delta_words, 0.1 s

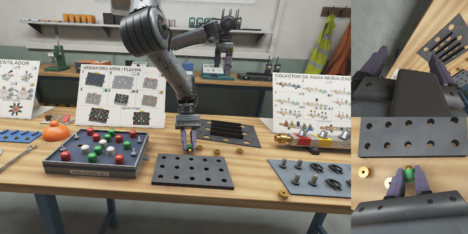R 68 378 628, 9 79 -61, -99 1 -13, 24. L 255 129 1056, 0 100 0, 31 0 -95, 94. Base. Camera 399, 2 38 93, 100 -4 0

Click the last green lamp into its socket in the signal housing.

R left 1 up 10 near 1 tipaway 0 close 24 L right 0 B500500500
